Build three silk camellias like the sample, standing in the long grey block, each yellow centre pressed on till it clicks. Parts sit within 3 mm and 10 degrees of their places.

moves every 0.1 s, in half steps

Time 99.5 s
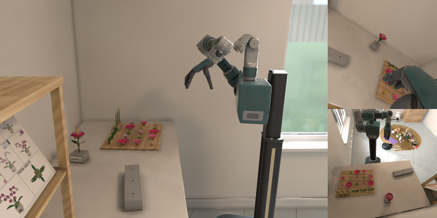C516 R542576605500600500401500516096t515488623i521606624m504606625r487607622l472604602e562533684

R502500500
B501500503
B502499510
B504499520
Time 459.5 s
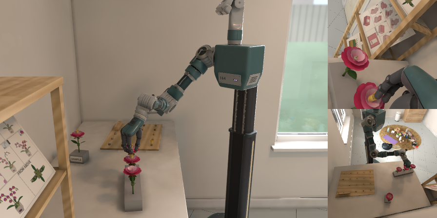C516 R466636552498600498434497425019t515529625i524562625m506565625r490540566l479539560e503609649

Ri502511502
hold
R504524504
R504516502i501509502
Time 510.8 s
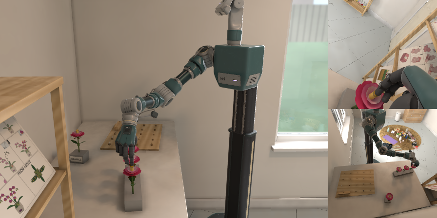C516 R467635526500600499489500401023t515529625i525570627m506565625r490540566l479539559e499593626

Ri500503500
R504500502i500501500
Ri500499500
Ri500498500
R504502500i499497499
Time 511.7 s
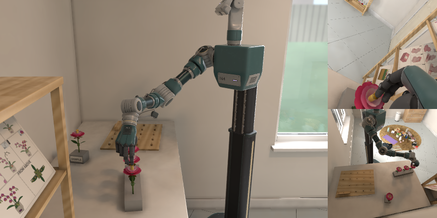C516 R467636526500600500489500401021t515529625i524565625m506565625r490540566l479539559e499593626

hold
Ri500499500
hold
hold
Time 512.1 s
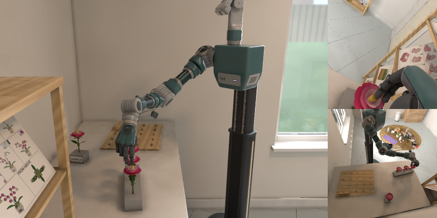C516 R467636526500600500489500401020t515529625i524563625m506565625r490540566l479539559e499593626

hold
R502500500i500501500
hold
R502498500
Ri500502500
R504496500
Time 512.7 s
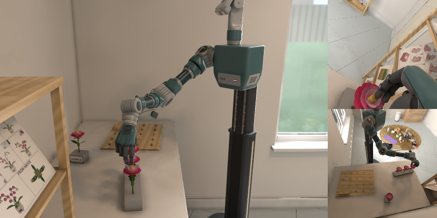C516 R467636526500600500489500401020t515529625i524564625m506565625r490540566l479539559e499593626

R504494500i500501500
R504492500
R504492500i500499500
R504492500
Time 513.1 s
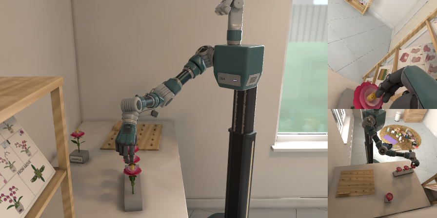C516 R467635526500600500489500401020t515529625i524565625m506565625r490540566l479539559e499592626

R502488500
R502482500
R504484500
hold
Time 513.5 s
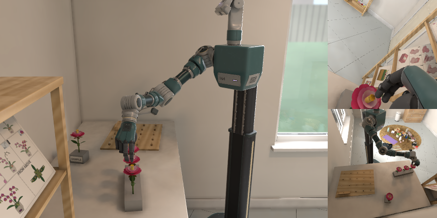C516 R467632526500600500489500401020t515529625i524564625m506565625r490540566l479539559e498592626

hold
R502498500
hold
hold
hold
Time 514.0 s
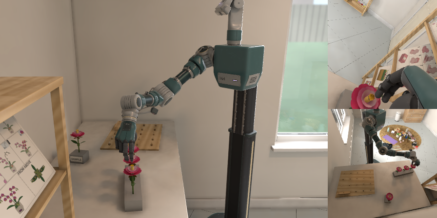C516 R467632526500600500489500401020t515529625i524564625m506565625r490540566l479539559e498591626

R504478502t500498499i500502500m500502500
R505456507t500493499i500508500m500507500
R508436525t500487500i500513500m500512500
R514430549t500484500i500516500m500516500
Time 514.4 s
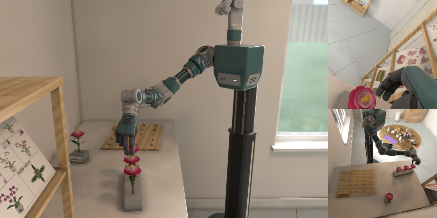C516 R467623528500600500489500401033t515523624i524571625m506571625r490540566l479539559e496590628

R519444578t500482500i500517500m500517500
R523466597t500482500i500518500m500518500
R525480605t500483500i500516500m500518500
R525484605t500484500i500516500m500518500
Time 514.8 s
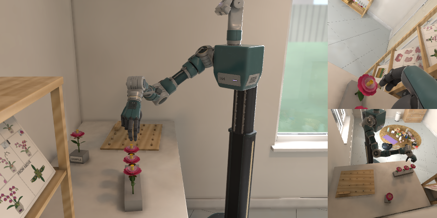C516 R471614547499600499488499401078t515501625i524594626m506594626r490540566l479539559e492595646

R523486602t500487499i500511499m500513500
R524488595
R519492574i500503499
R514494549
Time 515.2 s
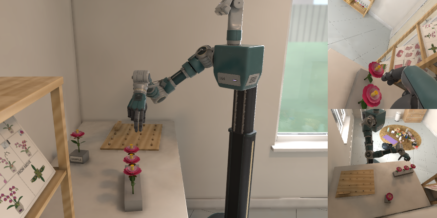C516 R474611567499600499488499401096t515488623i524605624m506606626r490540566l479539559e491598664

R508498523
R505500507
hold
hold
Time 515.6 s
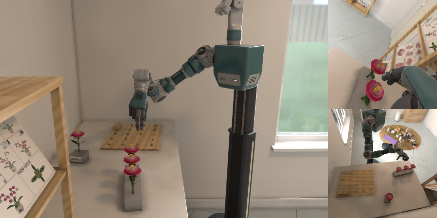C516 R475611570500600500488500401096t515488623i524606624m506606626r490540566l479539559e491598667

hold
hold
hold
hold
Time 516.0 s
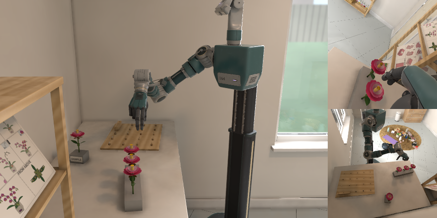C516 R475611570500600500488500401096t515488623i524606624m506606626r490540566l479539559e491598667

hold
hold
hold
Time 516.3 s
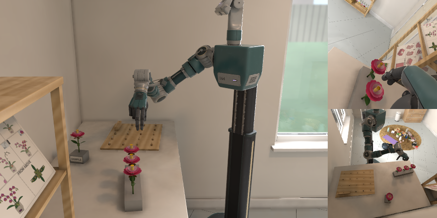C516 R475611570500600500488500401096t515488623i524606624m506606626r490540566l479539559e491598667

hold
hold
hold
hold
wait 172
done
